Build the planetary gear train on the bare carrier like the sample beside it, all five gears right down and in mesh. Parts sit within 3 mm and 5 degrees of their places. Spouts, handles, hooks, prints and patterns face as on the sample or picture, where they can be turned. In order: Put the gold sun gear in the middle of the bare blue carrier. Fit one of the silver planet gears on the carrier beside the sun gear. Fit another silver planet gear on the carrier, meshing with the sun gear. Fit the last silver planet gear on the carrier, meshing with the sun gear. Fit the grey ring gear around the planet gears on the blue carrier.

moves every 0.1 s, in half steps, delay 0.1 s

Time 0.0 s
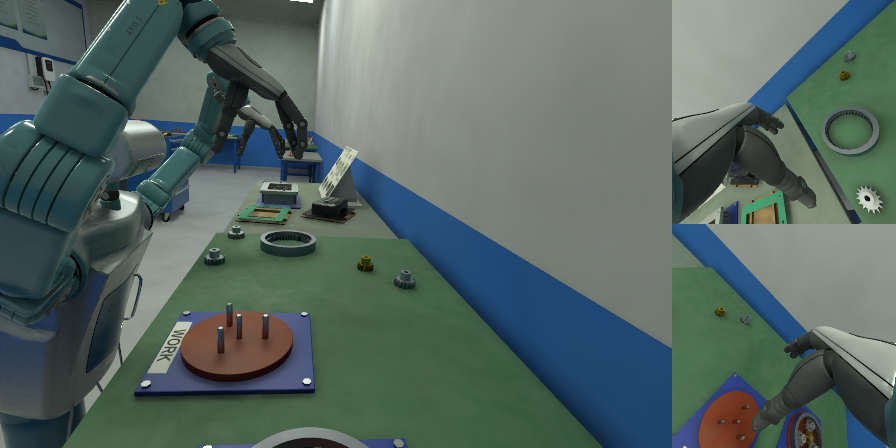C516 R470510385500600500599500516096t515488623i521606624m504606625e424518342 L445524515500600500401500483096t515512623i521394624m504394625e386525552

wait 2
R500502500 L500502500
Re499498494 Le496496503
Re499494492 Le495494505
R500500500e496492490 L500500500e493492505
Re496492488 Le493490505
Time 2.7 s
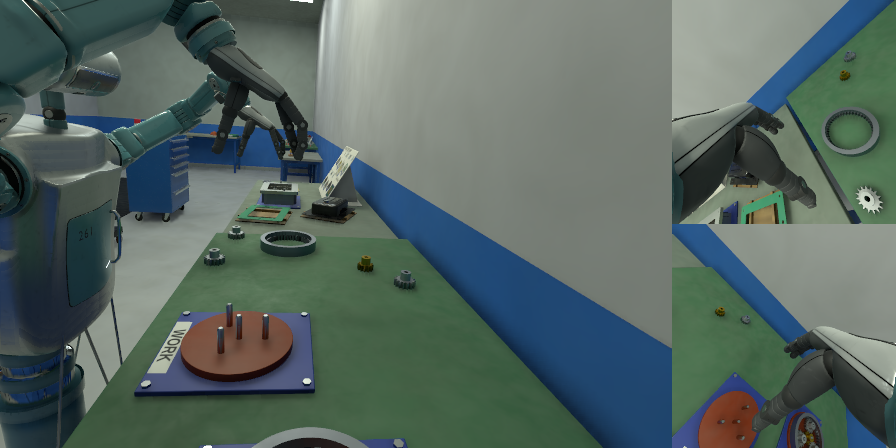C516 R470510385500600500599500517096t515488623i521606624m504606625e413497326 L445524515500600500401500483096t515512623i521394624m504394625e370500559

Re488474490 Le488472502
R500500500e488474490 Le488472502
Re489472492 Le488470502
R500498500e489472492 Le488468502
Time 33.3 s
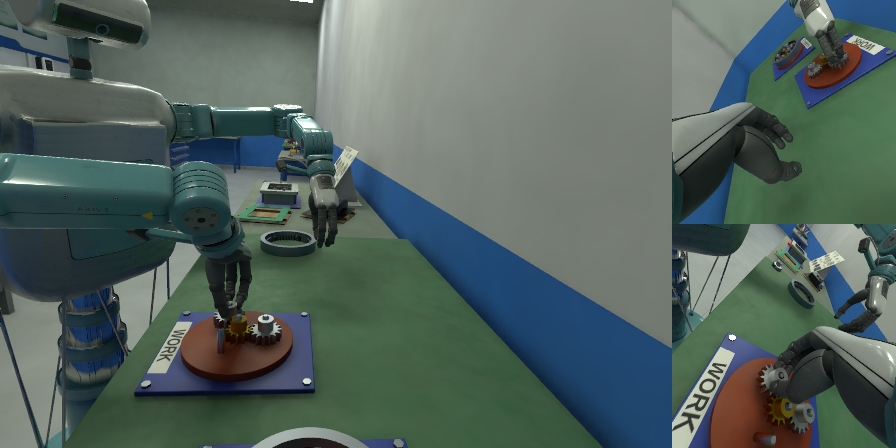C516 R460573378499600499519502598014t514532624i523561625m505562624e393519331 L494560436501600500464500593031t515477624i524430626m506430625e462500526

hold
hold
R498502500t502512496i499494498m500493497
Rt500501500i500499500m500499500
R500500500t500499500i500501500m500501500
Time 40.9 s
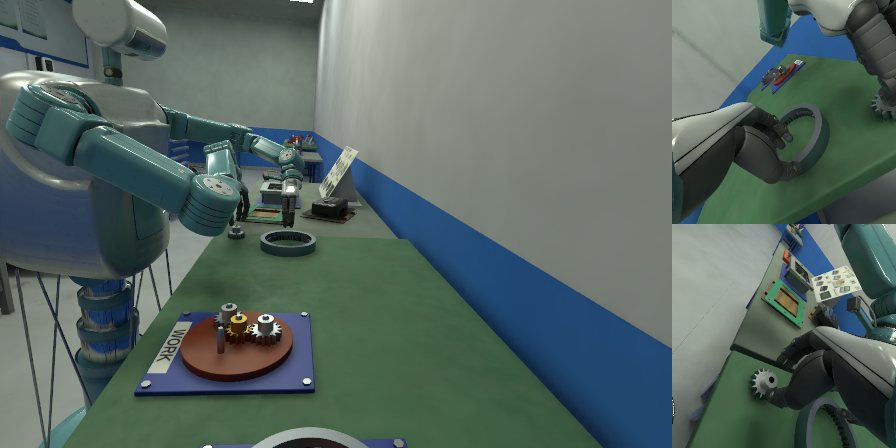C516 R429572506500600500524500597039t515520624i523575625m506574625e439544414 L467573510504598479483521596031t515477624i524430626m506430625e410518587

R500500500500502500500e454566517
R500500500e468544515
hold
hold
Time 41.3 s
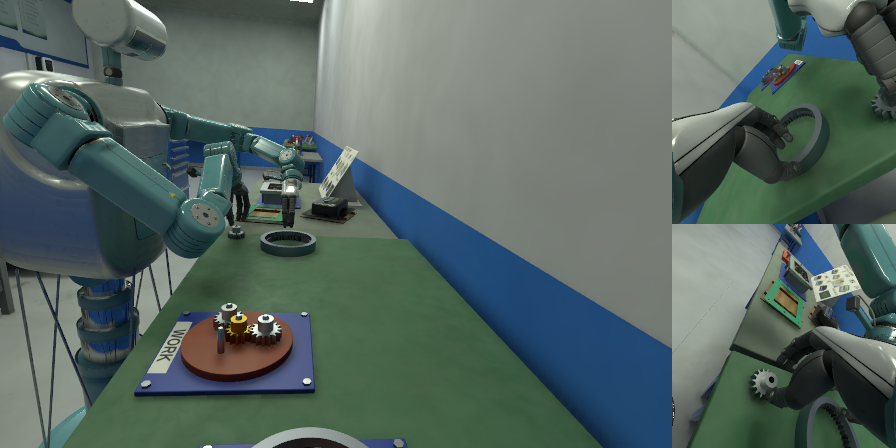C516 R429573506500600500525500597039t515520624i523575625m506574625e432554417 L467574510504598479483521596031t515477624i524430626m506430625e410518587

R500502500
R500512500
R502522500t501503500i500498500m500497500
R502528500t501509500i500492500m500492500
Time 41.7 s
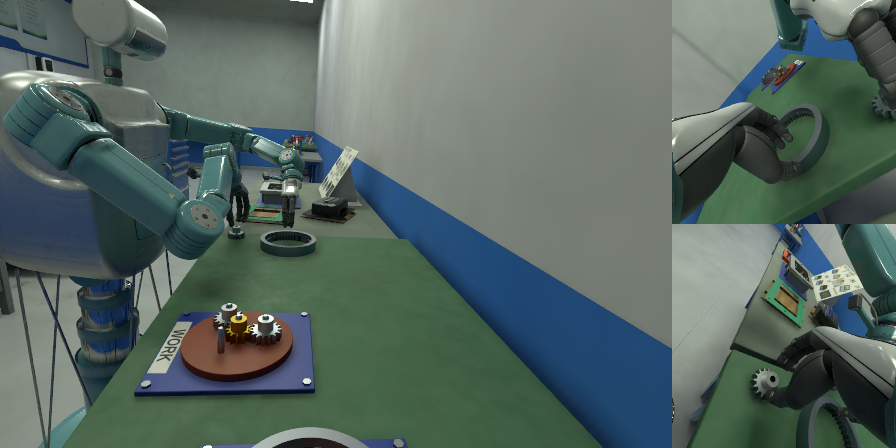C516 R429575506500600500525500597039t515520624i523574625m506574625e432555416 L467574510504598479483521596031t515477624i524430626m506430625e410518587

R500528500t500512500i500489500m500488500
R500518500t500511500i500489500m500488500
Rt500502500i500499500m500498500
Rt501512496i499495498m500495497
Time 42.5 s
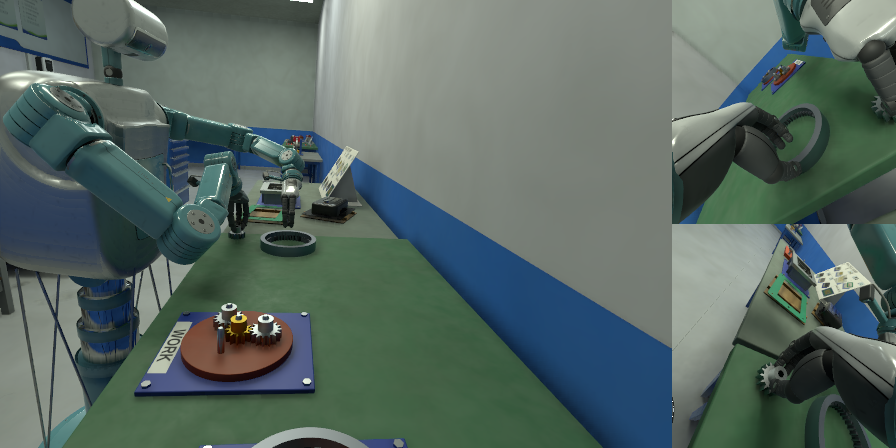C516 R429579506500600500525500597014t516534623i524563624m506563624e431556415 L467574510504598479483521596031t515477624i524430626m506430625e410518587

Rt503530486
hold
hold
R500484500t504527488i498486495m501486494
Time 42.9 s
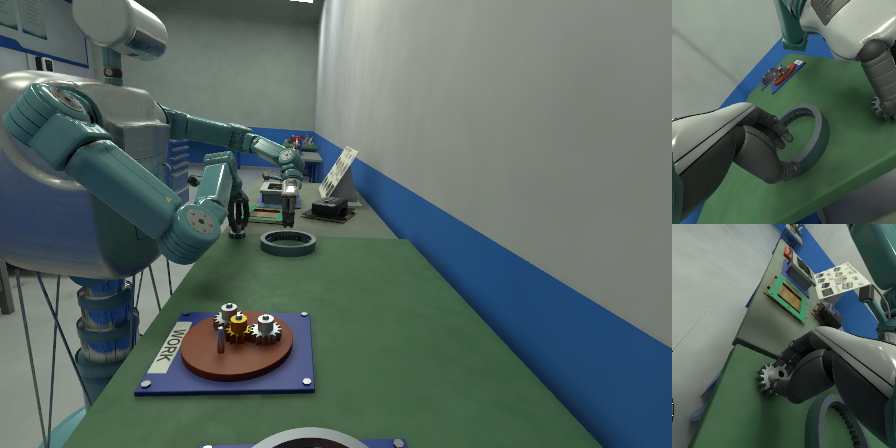C516 R429579506500600500525500597014t515534623i524563624m505562624e431556415 L467574510504598479483521596031t515477624i524430626m506430625e410518587

R500466500500502500500t503520493i498489497m501489496
R500440500500506500500t503521492i498488496m500488495
R501420496500510500500t503523491i497487496m499487494
R513414478500514500500t503526489i497486495m499486493
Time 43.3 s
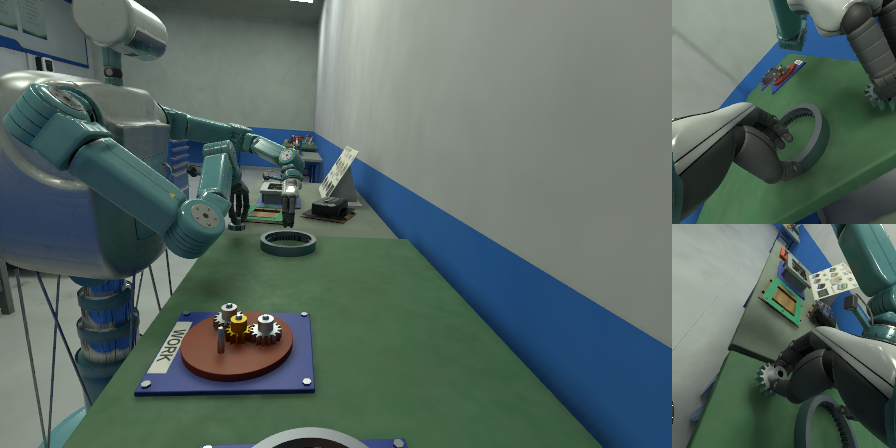C516 R430567505500600500529500596014t515533623i524563625m505562625e434552418 L467574510504598479483521596031t515477624i524430626m506430625e410518587

R527426453500516500500t504528488i497483494m500484493e531458475
R541454427500518500500e530460435
R551480409500520500500e514478409
R553496399500522500500e497496401
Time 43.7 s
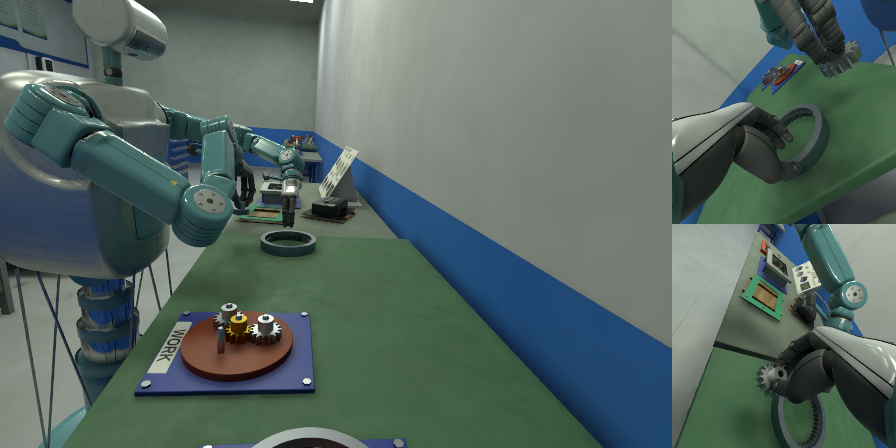C516 R438557491500600501541499591014t515533623i524563625m506562625e439545407 L467574510504598479483521596031t515477624i524430626m506430625e410518587

R551498397500524500500t503527489i498485494m499485493e485500401
R547500398498526500500e479498404
R545498396498526500500t503525490i497486495m500486493
R540500395498526500500t504524491m501488494
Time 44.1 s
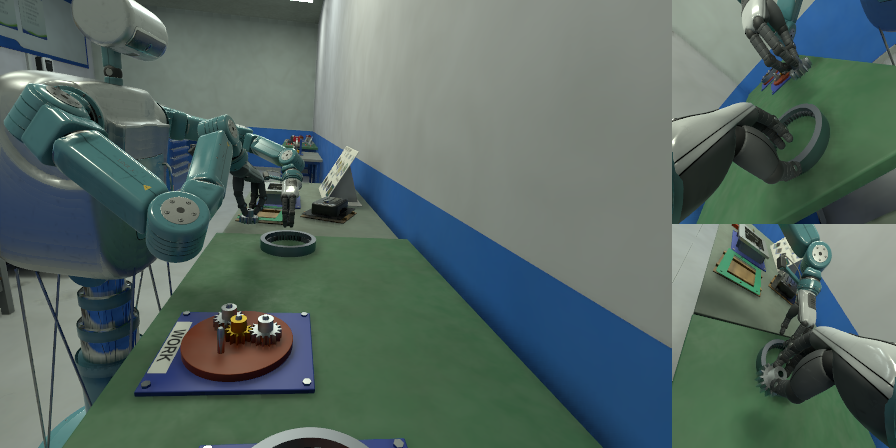C516 R448557469500600500558500582013t514534623i525562625m505561625e434545385 L467574510504598479483521596031t515477624i524430626m506430625e410518587

R538500393500526500500
R534500392500526500500t503524491
R530498390498528500500t503523491m500489495
R525498389498528500500i498487495
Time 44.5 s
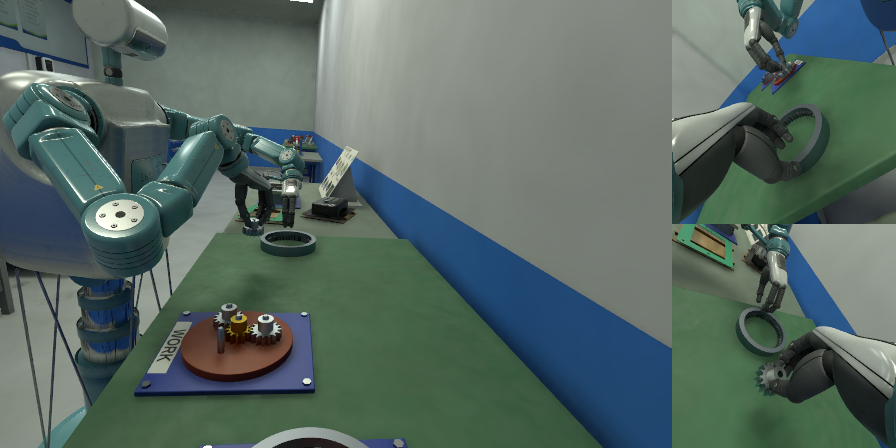C516 R455557446500600500573500569014t515533624i524563625m506561625e423541365 L467574510504598479483521596031t515477624i524430626m506430625e410518587

R521500389500528500500t503522492i498487496m499490495
R517500388500528500500
R515498388498528500500
R511498387498528500500
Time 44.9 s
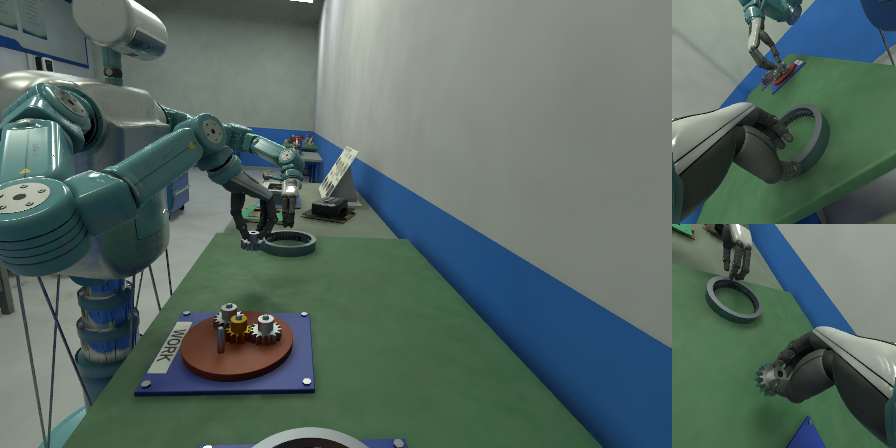C516 R459557422500600500585500552013t515533624i525563625m505561625e407532347 L467574510504598479483521596031t515477624i524430626m506430625e410518587

R509500385500526500500
R505500386500526500500t502520493
R503498386498524500500
R503496388498522500500m501491496e430340493
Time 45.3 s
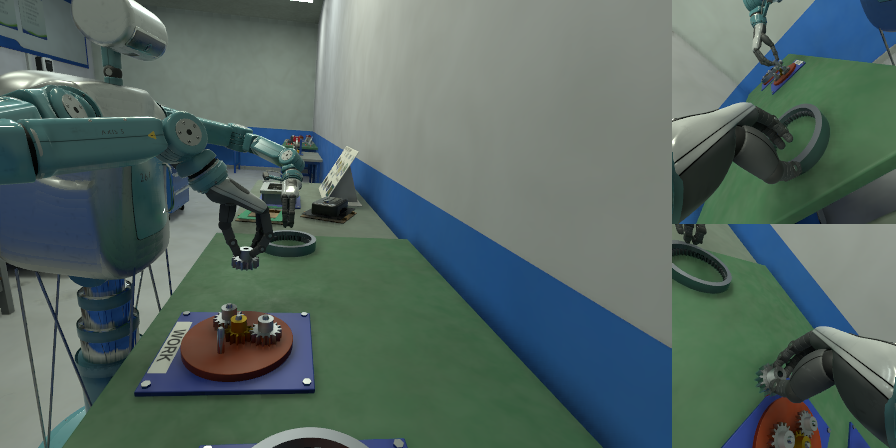C516 R460558398500600500594500535014t515533624i525562625m505561625e388504336 L467573510504598479483521596031t515477624i524430626m506430625e410518587

R505496386500522500500t503520493
R504496384500522498500
R503498386500520498500i497488496
R502502398500516500500
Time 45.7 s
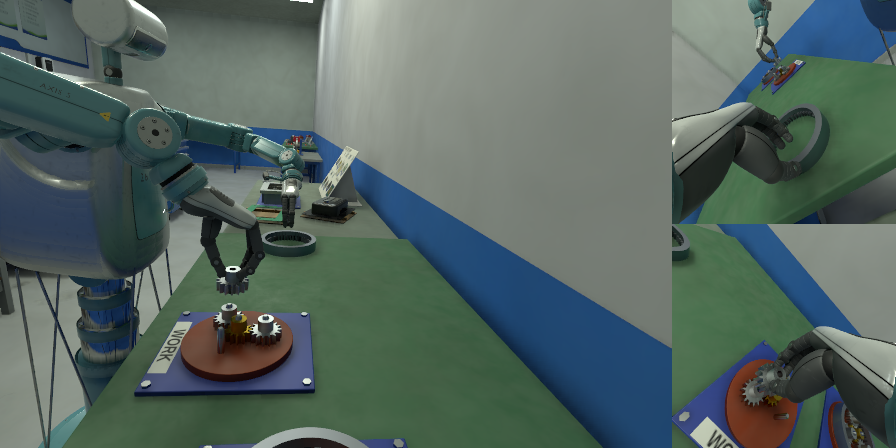C516 R461557373500600500598500521014t515533624i525562625m506561625e377483338 L467574510504598479483521596031t515477624i524430626m506430625e410518587

R501508417498514500500
R502516449
R500520476500504500500
R501518492500502500500
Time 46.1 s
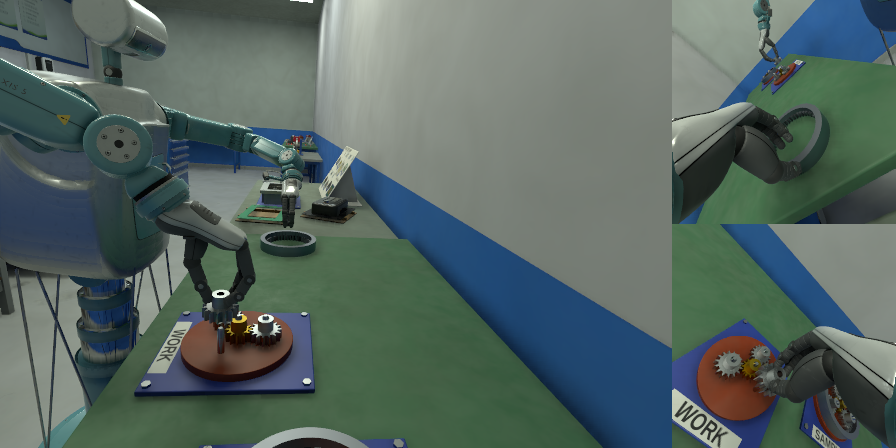C516 R462561361500600500599500514014t515533624i524562625m506561625e375481339 L467574510504598479483521596031t515477624i524430626m506430625e410518587

R500512500
R500506502
hold
R500500500
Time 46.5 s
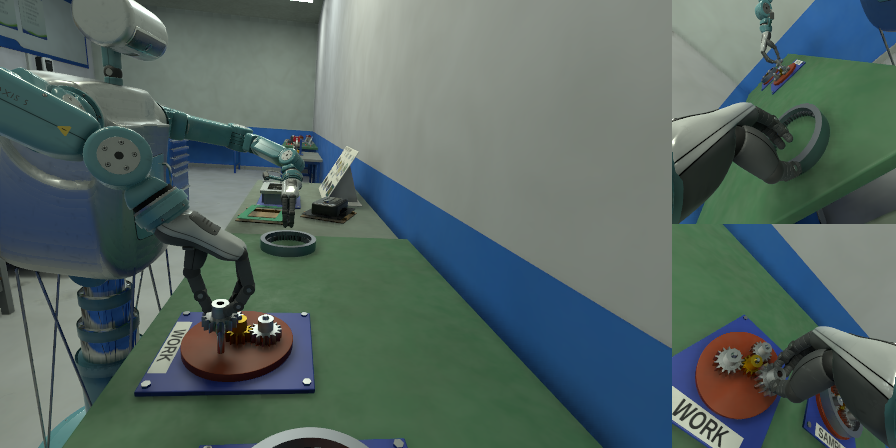C516 R462563361500600500599500514014t515533624i524562625m506561625e376482339 L467574510504598479483521596031t515477624i524430626m506430625e410518587

hold
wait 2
R498502498498514498500
R498506498497524496500
R500512500497518496500
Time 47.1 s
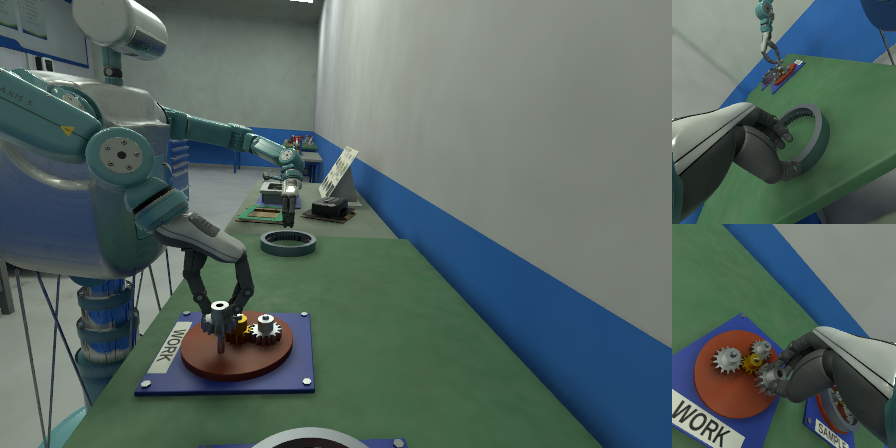C516 R461564361501600499600499505014t515533624i524562625m506561625e376482338 L467574510504598479483521596031t515477624i524430626m506430625e410518587

R500518500
R500526500
R500528500
R498524500
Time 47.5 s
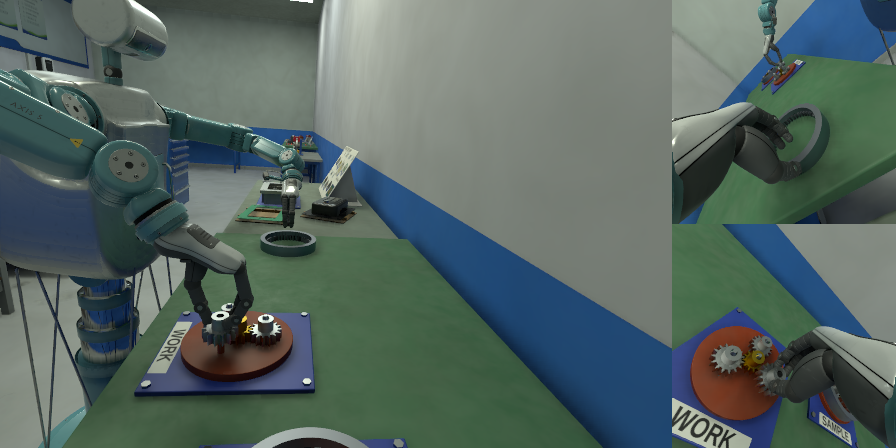C516 R462569360502600498600498502014t515533624i524562625m506561625e377486337 L467574510504598479483521596031t515477624i524430626m506430625e410518587

R498522500
R500520500
R500518500t503520493i497487495m500491496
hold
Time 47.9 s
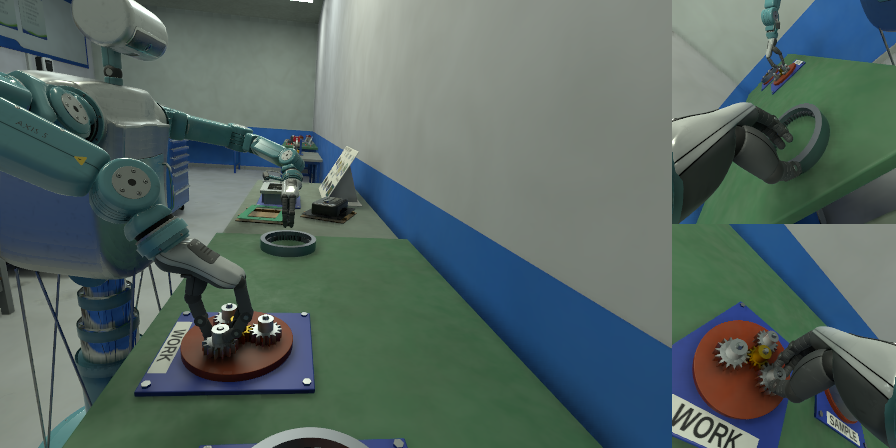C516 R462573360502600498600498502014t515533624i524562625m506561625e378489337 L467574510504598479483521596031t515477624i524430626m506430625e410518587

hold
R500500500
hold
Rt502516495i497490496m500493497
R500502500t501505499i499496499m500498499
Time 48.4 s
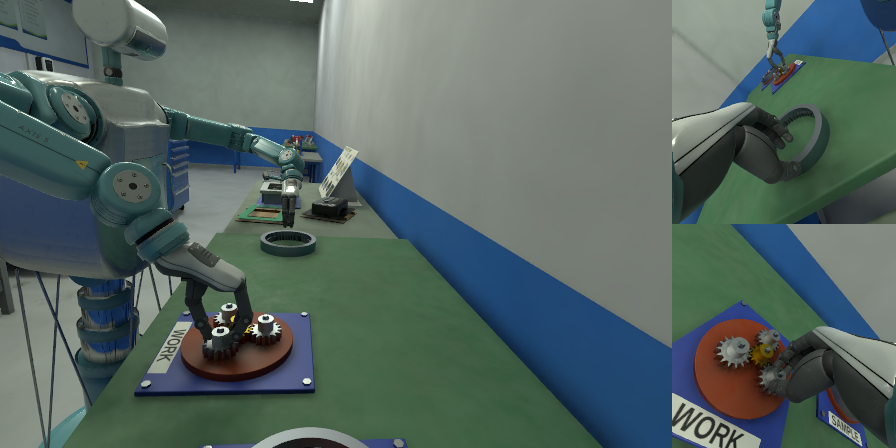C516 R462574361502600498600498502014t516532624i524562625m507561625e378490337 L467574510504598479483521596031t515477624i524430626m506430625e410518587

Rt500499500i500501500m500501500
Rt500499500m500502500
Rt500498500i500502500m500502500
Rt500498500i500502500m500503500
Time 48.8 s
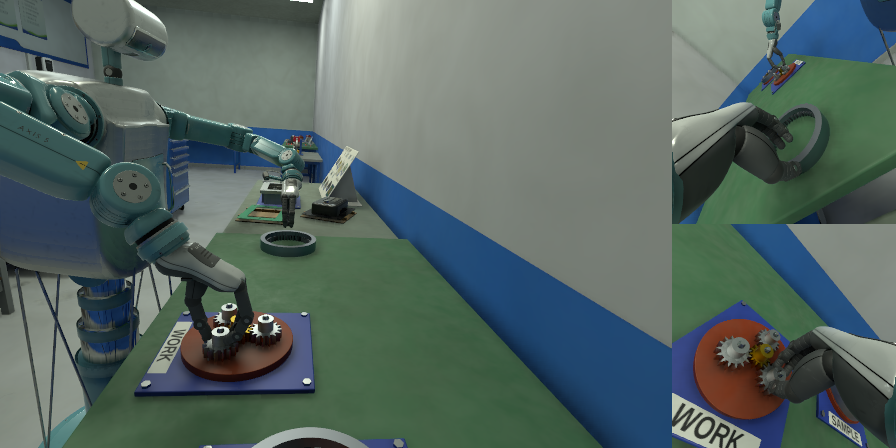C516 R462574361502600498600498502018t515530624i525564625m506562625e378490336 L467574510504598479483521596031t515477624i524430626m506430625e410518587

Rt500495500i500505500m500506500
Rt500495500i499506500m500507500
Ri499503500m500504500
hold
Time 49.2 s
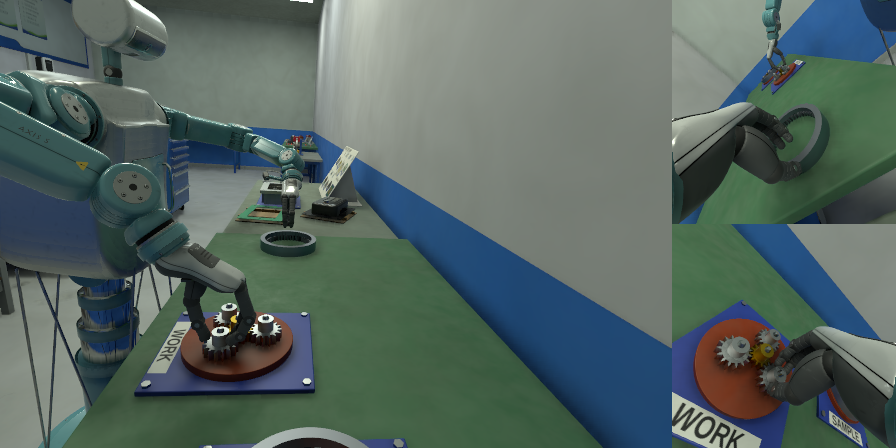C516 R462574361502600498600498502028t515526624i524570625m506569625e378490337 L467574510504598479483521596031t515477624i524430626m506430625e410518587

R500496500i500499500
R500484500
R500468502t500499500i500501500m500501500
R500446510500494500500i500501500
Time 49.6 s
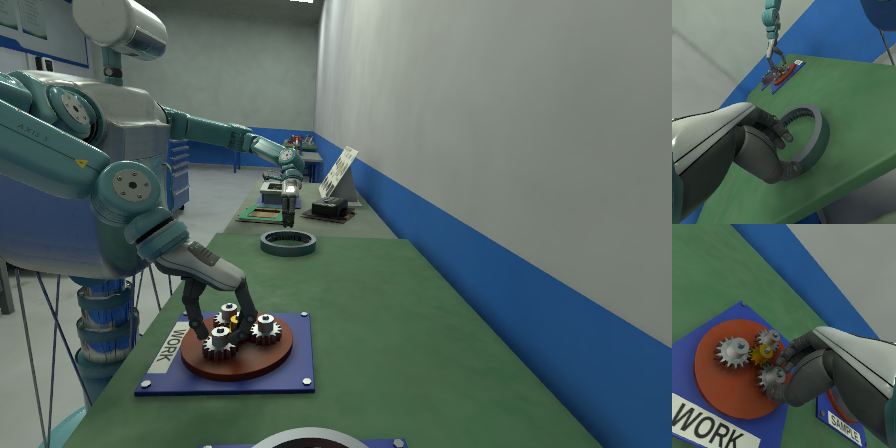C516 R462572360502600498600498502029t515525624i524569625m506569625e377488337 L467574510504598479483521596031t515477624i524430626m506430625e410518587

R502434526502488500500
R505452560504478497500
R510478592504468497500
R512496603504462497500
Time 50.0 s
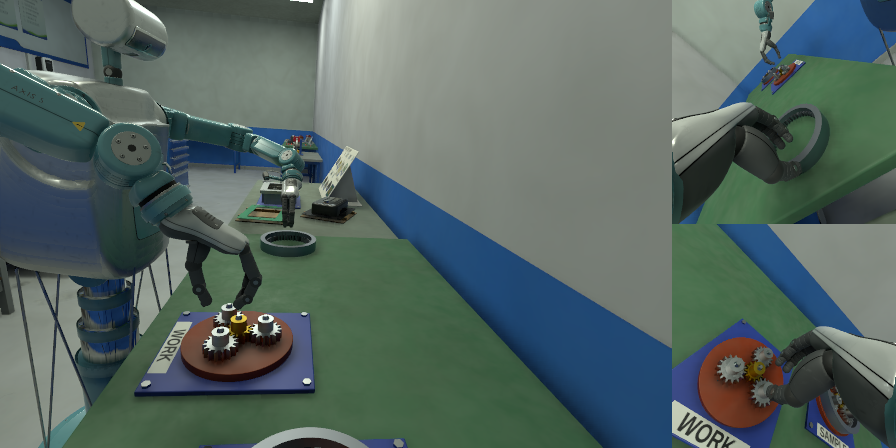C516 R462561370503600500599497514031t515524624i524570625m506570625e378485338 L467573510504598479483521596031t515477624i524430626m506430625e410518587

R512500601504462497500
R511500595506462497500
R510500590506460497500
R509500586506460497500
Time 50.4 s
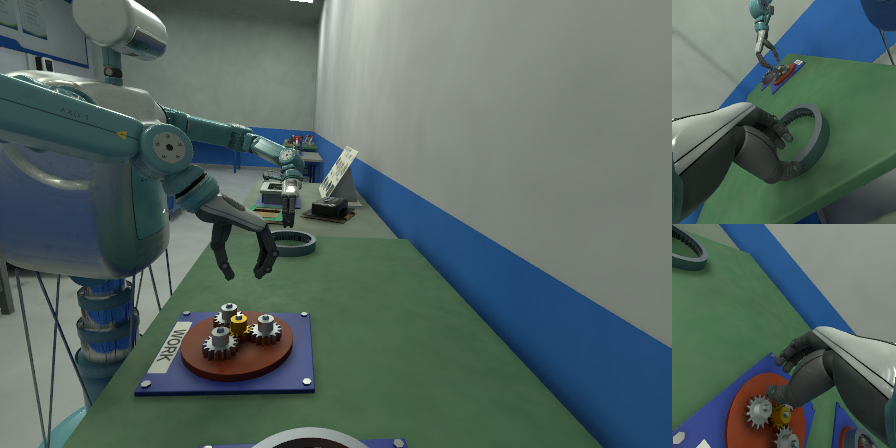C516 R465561391504600503591494541031t515524624i524570625m506570625e386500336 L467574510504598479483521596031t515477624i524430626m506430625e410518587

R509500584504462497500
R511500581504462497500
R510500579506462497500
R510500579506462497500
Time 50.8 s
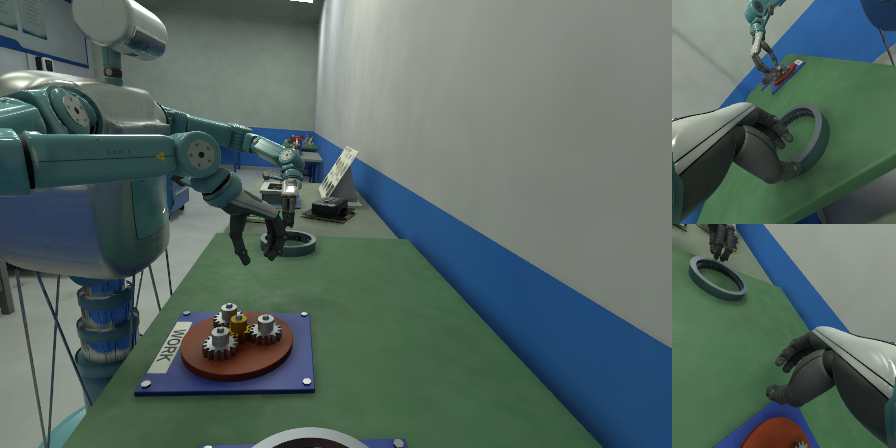C516 R467561409505600508575491565031t515524624i524570625m506570625e397523340 L467574510504598479483521596031t515477624i524430626m506430625e410518587

R508500580504462497500
R508500580504460497500
R508500580504460497500
R511500581506462497500
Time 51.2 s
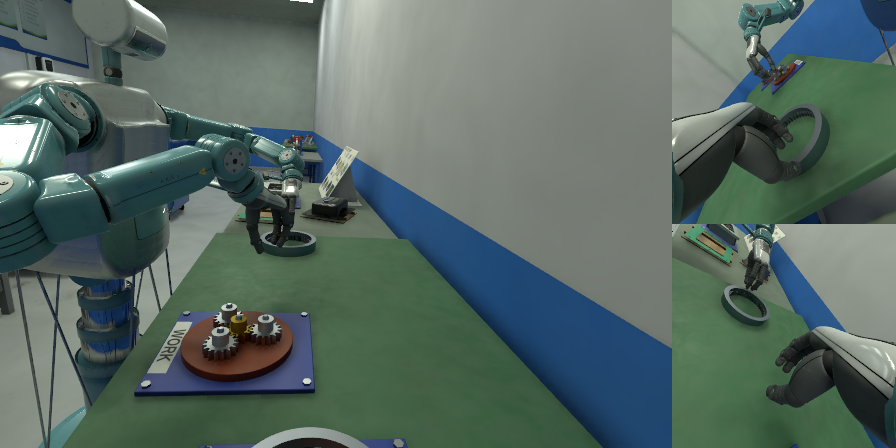C516 R469561426504599512553488584031t515524624i524570625m506570625e410536351 L467574510504598479483521596031t515477624i524430626m506430625e410518587

R511500581506462497500
R509500584504462497500
R509500586504462497500
R512500589506462497500
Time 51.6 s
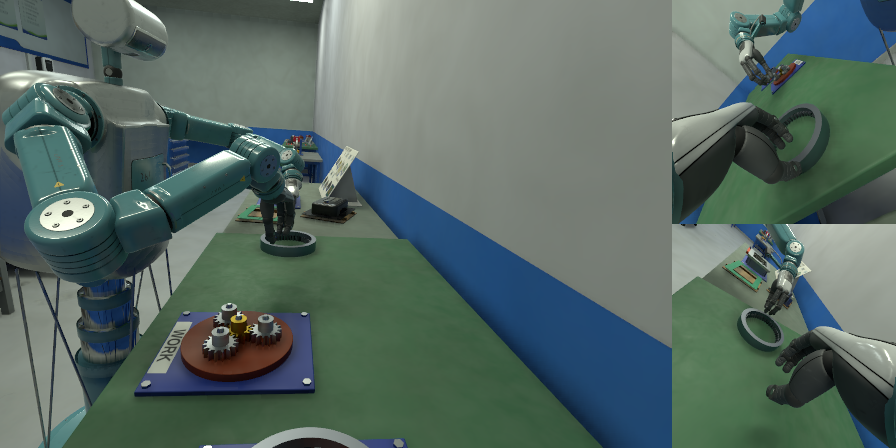C516 R471561444501599516527485595031t515524624i524570625m506570625e423542365 L467574510504598479483521596031t515477624i524430626m506430625e410518587

R510500592506462497500
R511506597503462495500
R511514597503464495500
R510534577504470497500
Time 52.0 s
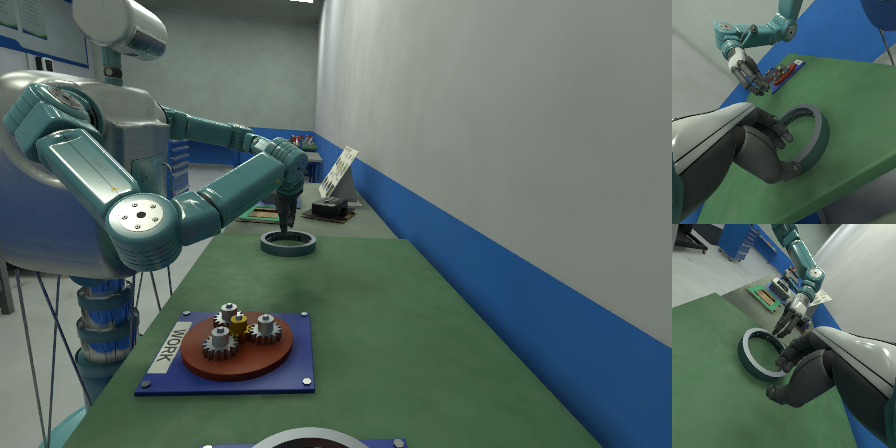C516 R473561464498598519499481598031t515524624i524570625m506570625e434544384 L467574510504598479483521596031t515477624i524430626m506430625e410518587

R505552548504476497500
R503552522502486498500
R501538506502494500500
R500522500
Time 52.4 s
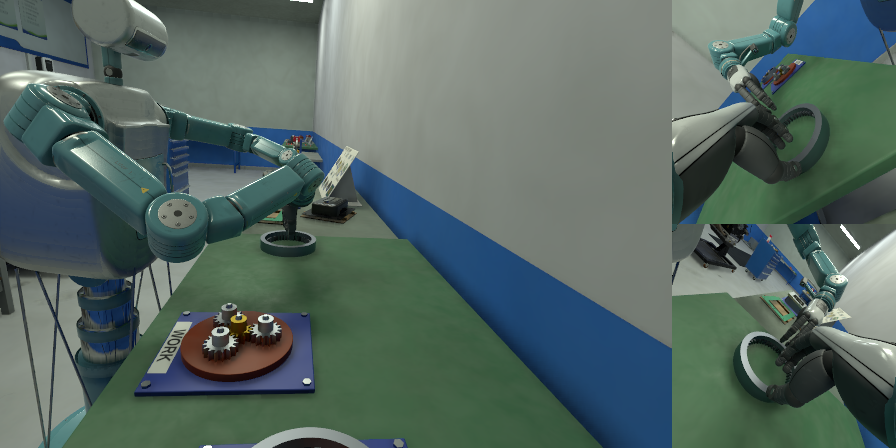C516 R474571473497598520484480597031t515524624i524570625m506570625e435547392 L467574510504598479483521596031t515477624i524430626m506430625e410518587

R500514500
hold
R500504500
hold
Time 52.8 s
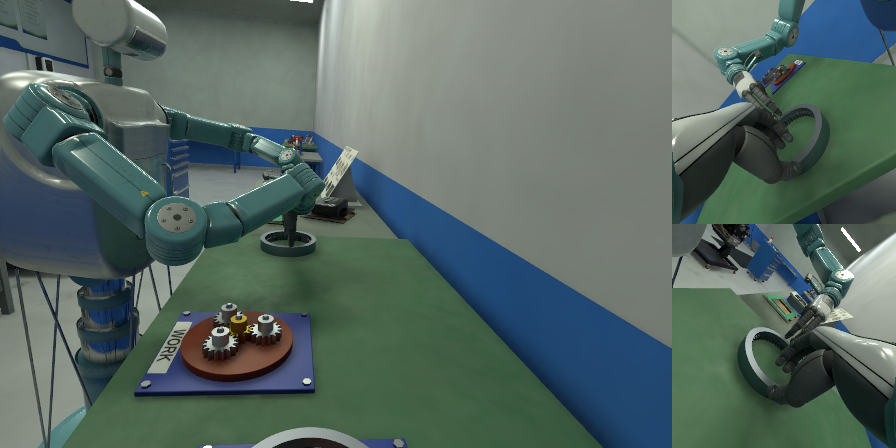C516 R474574474496598521483479596031t515524624i524570625m506570625e434548392 L467574510504598479483521596031t515477624i524430626m506430625e410518587

hold
hold
R498512500 L500512500
R498526500500498500500 L500526498
R498532500 L500530498
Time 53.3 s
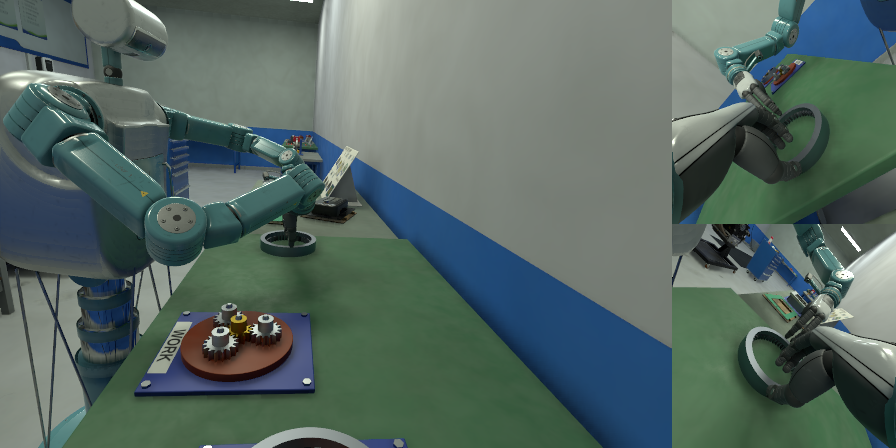C516 R474575473496598521483479596031t515524624i524570625m506570625e434549392 L467575510504598479483521596031t515477624i524430626m506430625e410519586

R500528500 L500528500
R500516500 L500516500502500500500
hold
hold
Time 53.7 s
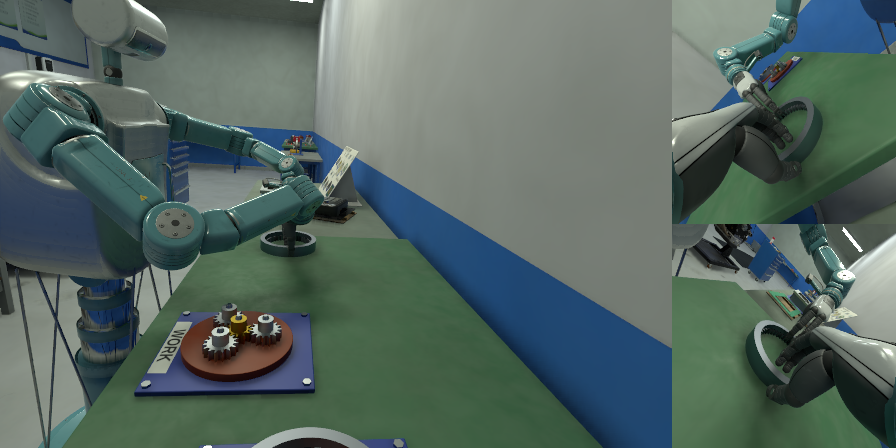C516 R474580474496598521483479596031t515524624i524570625m506570625e433550393 L467580510504598480483520596031t515477624i524430626m506430625e410521586

Rt500503500i500497500m500498500 Lt500497500i500505500m500503500
Rt500505500i500495500m500495500 Lt500495500i500507500m500505500
Lm500505500
Rt500504500i500495500m500495500 Lt500496500i499507499m500505500
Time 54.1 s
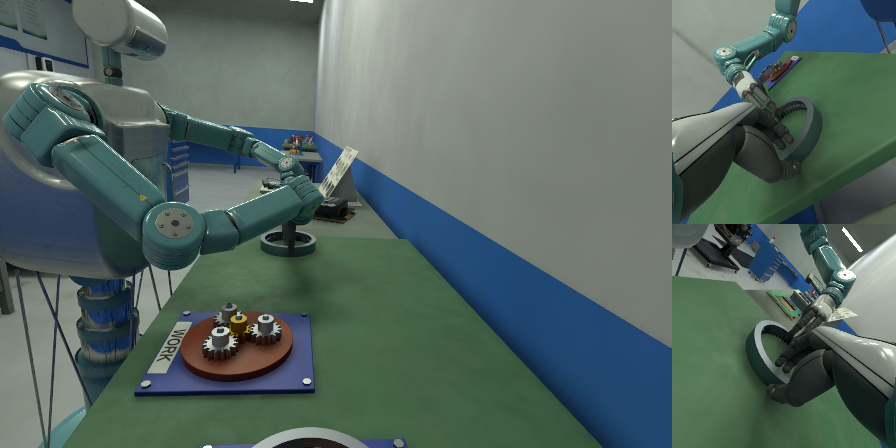C516 R474580474496598521483479596025t515527624i524567625m506567625e433550393 L467580509504598480483520596024t515473624i524435626m506434625e410521586

Rt500504500i500495500m500495500 Lt500496500i500507499m500505500
Ri500495500m500495500 Lt500496500i500506500m500505500
Rt500504500i500495500m500495500 Lt500496500i500505500m500505500
Rt500504500i500495500m500495500 Lt500496500i500499500m500505500
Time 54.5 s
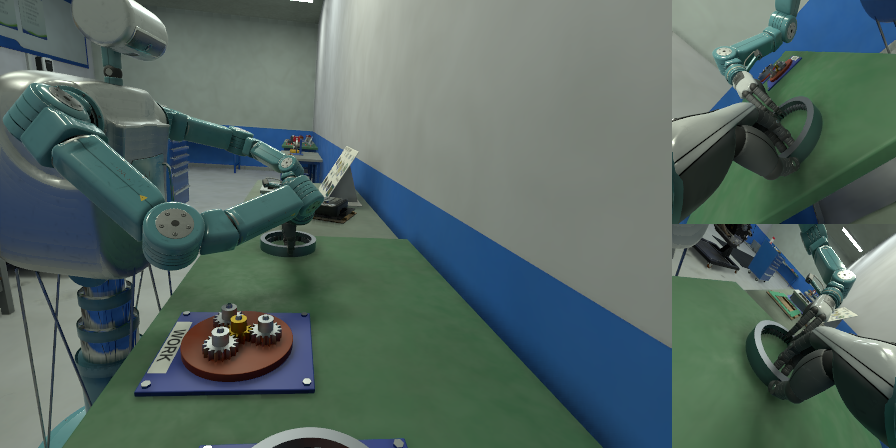C516 R474580474496598521483479596015t515531624i524561625m506561625e433550392 L467580509504598480483520596013t515469624i524442626m506440626e410521586

Rt500504500i500495500m500495500 Lt500496500m500505499
Rt500504500i500499500m500499500 Lt500499500i499503499m500501499
Rt500505499i499497499m500498499 Lt501491497i499508498m500505497
Rt501515495i498493497m499494497 Lt502482493i498512496m500509495
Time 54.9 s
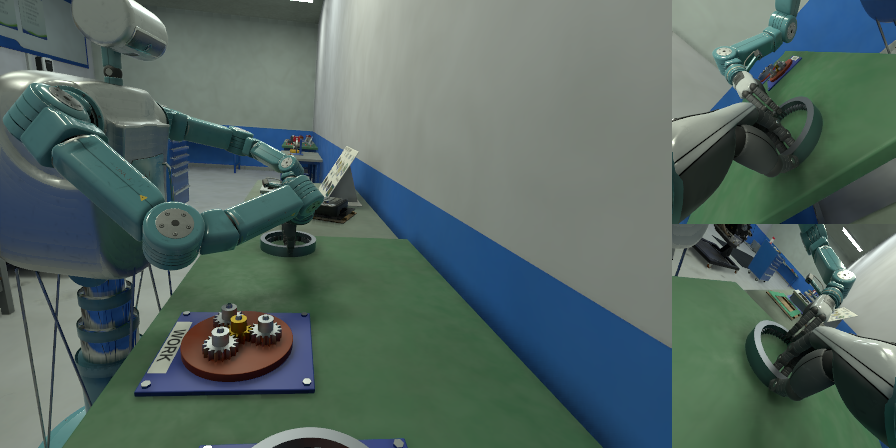C516 R474580474496598521483479596010t515534625i524559626m507559626e433550393 L467580509504598480483520596010t515467625i524442625m506441626e410521586

Rt502523490i498488495m499489494 Lt503475490i497514495m499513494
Rt503524490i498487495m499488494
Rt503524490i498486495m499487494 Li497514495
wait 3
R500494500 L500494502
R500486500 L500486502
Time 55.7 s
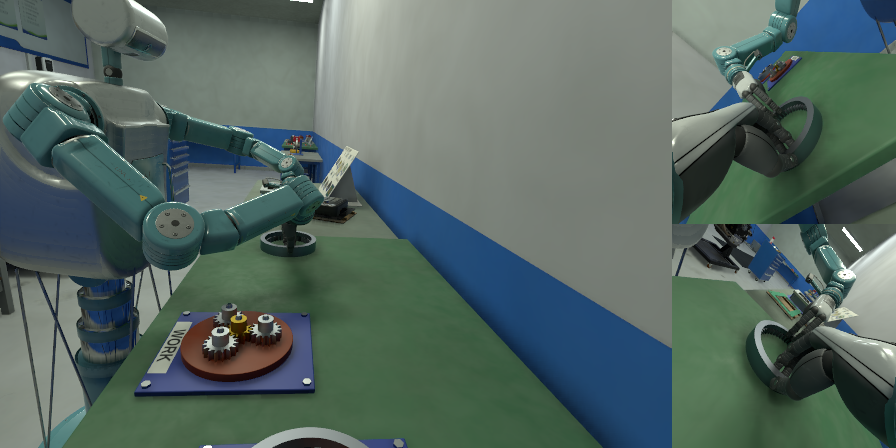C516 R474580474496598521483479596007t515536624i524557626m506557625e433550393 L467580509504598480483520596007t515465624i524444626m506443625e410521586

R500472500 L500474500
R500456498500500498500 L500458500
R500440498 L500440500
R500432498 L500432502
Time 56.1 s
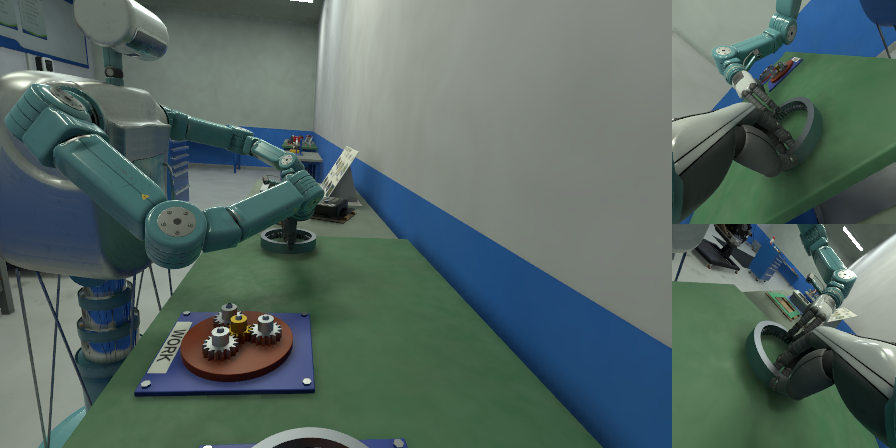C516 R474575474496598520482480596007t515535624i524557626m506557625e435548392 L467575509503598480483520596007t515465624i524444626m506443625e410518587

R500426498e519468495 L498426502e497464509
R500430498e517468495 L498430502e499466506
R500446498e514476498 L498444502e499476504
R500462498e508484499 L498462502e498484502
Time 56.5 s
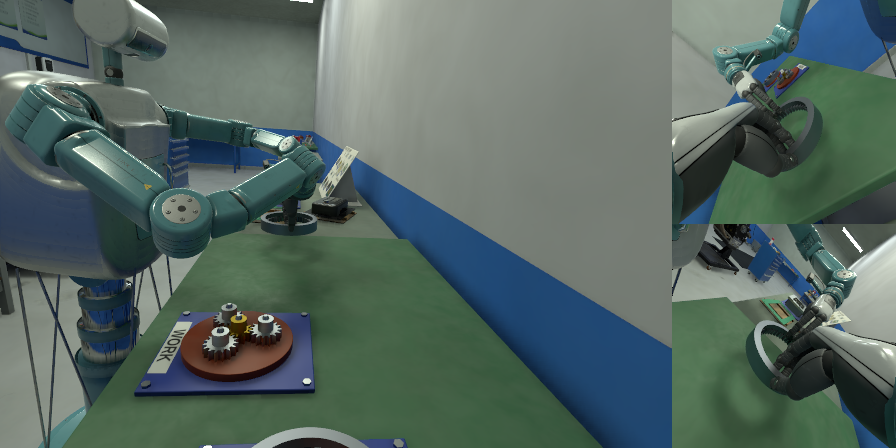C516 R474562474497598520482480596007t515536624i524557626m506557625e438542392 L467562509504598480483520596007t515465624i524444626m506443625e409512588

R500478498e504492499 L500478502e500492500
Re502496500 Le500496500
hold
hold
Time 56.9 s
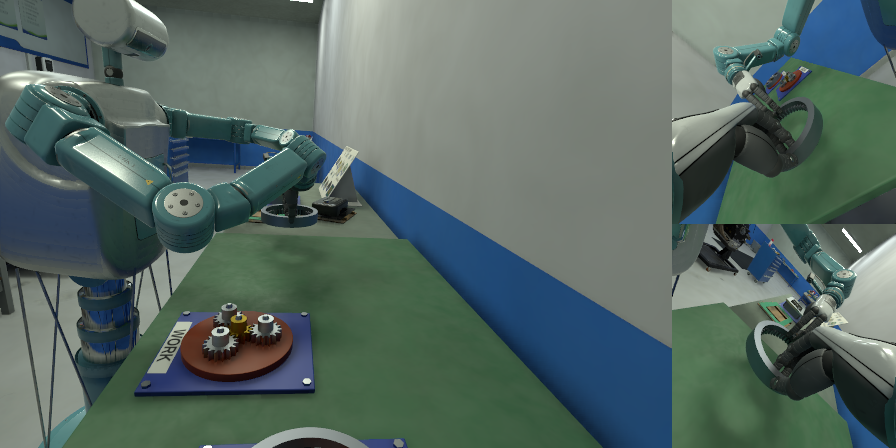C516 R474559474496598520482480596007t515536624i524558626m506557625e438541392 L467559509503598480483520596007t515465624i524444626m506443625e410511588

B500499499
B502496491
B506491475
B511485459
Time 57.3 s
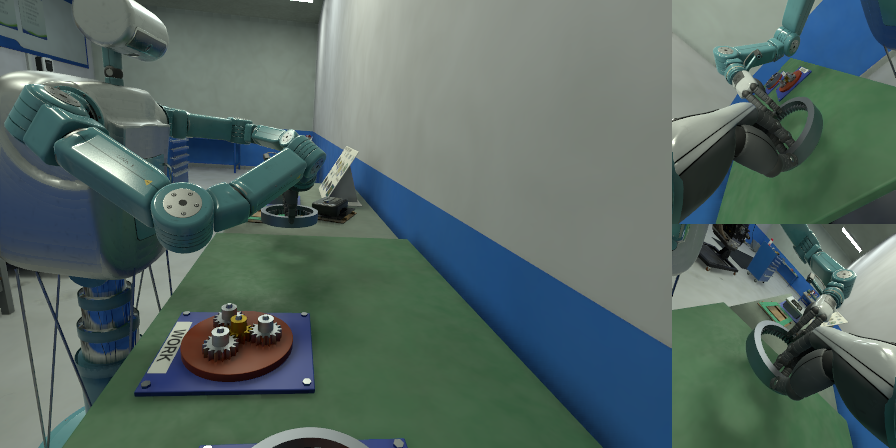C516 R474559471497598520484480597007t515536624i525558626m506558625e437541387 L468559507503598480485520597007t515465624i524444626m506443625e415511584

B514480446
B515477438
B515476436
B515477439
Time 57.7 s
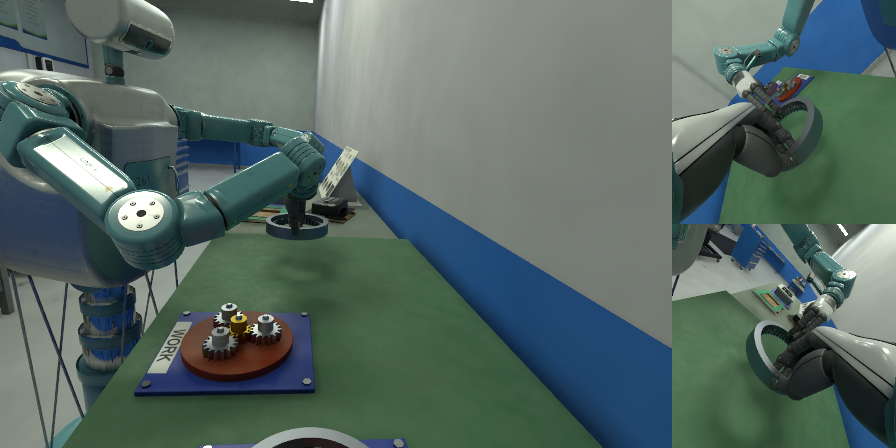C516 R480559440500598520501480598007t515536624i524558626m506558625e428541363 L480559476500598480502520598007t515465624i524444626m506443625e442511561

B513481446
Ri496486494 B510485458
B506491474
hold
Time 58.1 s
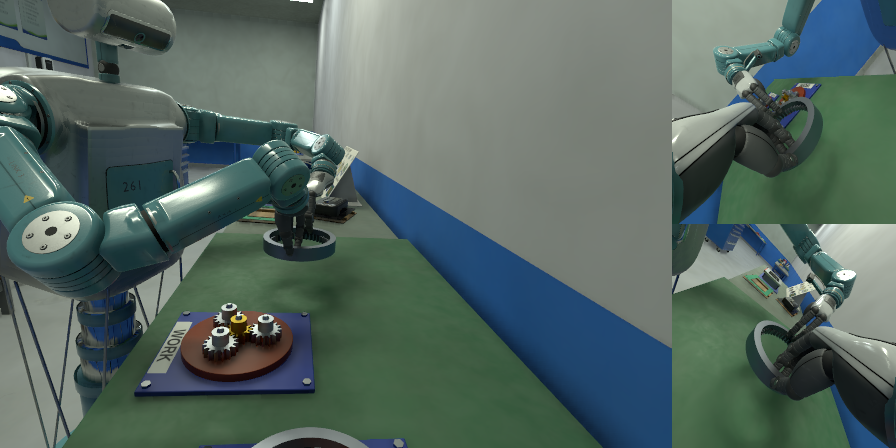C516 R480559413503598520516480597007t515536624i523558626m506557625e418541347 L486559449496598480517520597007t515465624i524444626m506443625e459511541

L499492506498500500500
hold
hold
hold
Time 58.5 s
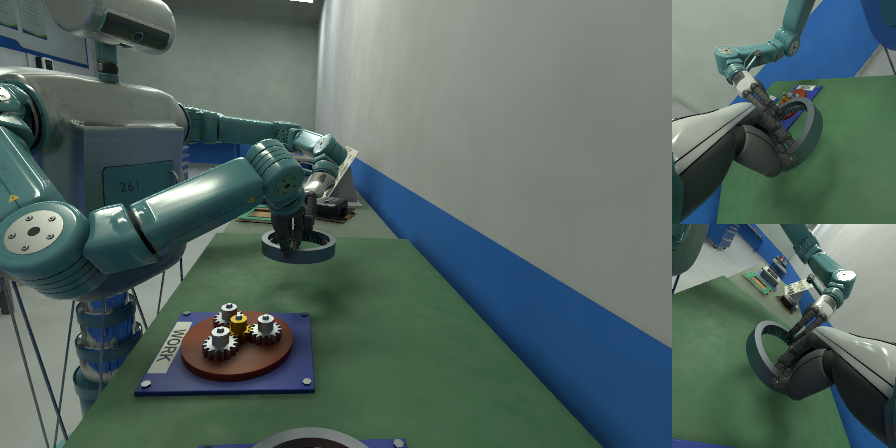C516 R480559413503598520516480597007t515536624i522557626m506557625e419541348 L486559449496598480517521596007t515465624i524444626m506443625e459511542

L498494502
hold
Lt502477491i497515494
hold
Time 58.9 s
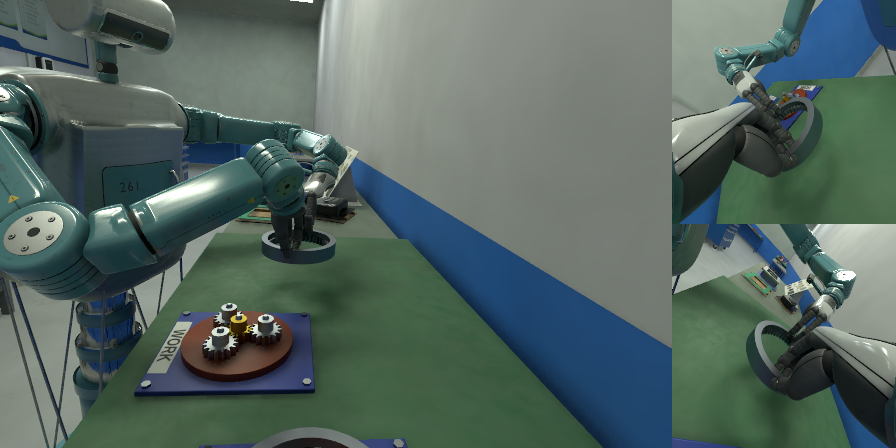C516 R480559412503598520517480597007t515536624i522558626m506558625e419541348 L486559448496598480517521596007t515465624i524444626m506443625e459511542

hold
R498494498 L498494500
R495494491 L495494493
R493492479500500500500 L491494481
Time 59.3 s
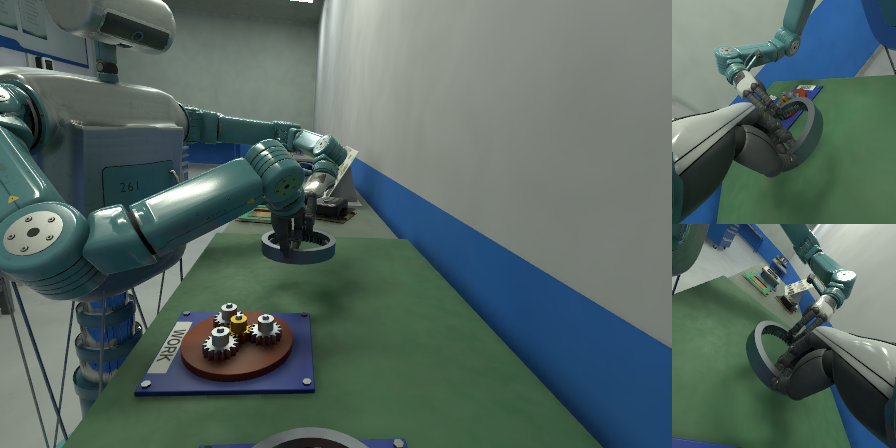C516 R479559412503598520517480597007t515536624i522558626m506557625e418541347 L486559448496598480517521596007t515466624i525444626m506443625e459511541

R492492461500498500500 L486492464500498500500
R489494445500496500500t502524490 L480492448500496500500
R484496426500492500500 L473494431500492500500
R482494412500488500500 L467494416500488500500e524480448
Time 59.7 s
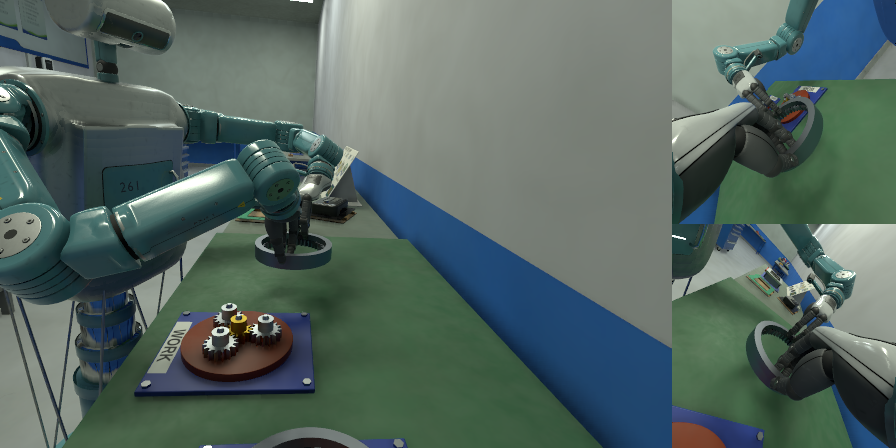C516 R477559401503598520513480597007t515536624i522558626m506558625e415541343 L482559437496598480513520597007t515466624i525444626m506443625e462511535

R481494402500486500500 L461494407500486498500e525470439
R482494400500484500500 L459492403498486498500e524464430
R482496400500484500500 L459492403498484500500e521460416
R482494400500484500500 L459494403498484500500e516458410
